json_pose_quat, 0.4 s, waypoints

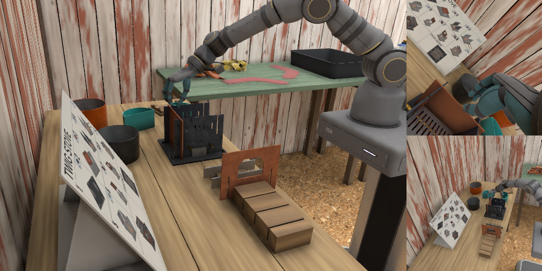R 594 -263 170, 18 3 -98, 98 5 18, 16, tips 13 25 105, 18 54 105, 4 54 105. Base. Camera 880 679 497, -34 -85 -41, -93 36 3
{"arm": {"position": [0.594, -0.263, 0.170], "rotation": [0.058, 0.686, 0.721, 0.072], "gripper": 0.016, "thumb": [0.013, 0.025, 0.105], "index": [0.018, 0.054, 0.105], "middle": [0.004, 0.054, 0.105]}, "base": [0.000, 0.000, 0.000]}

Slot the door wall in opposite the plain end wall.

{"arm": {"position": [0.593, -0.256, 0.179], "rotation": [0.056, 0.674, 0.733, 0.073], "gripper": 0.019, "thumb": [0.013, 0.023, 0.105], "index": [0.018, 0.056, 0.105], "middle": [0.004, 0.056, 0.105]}}
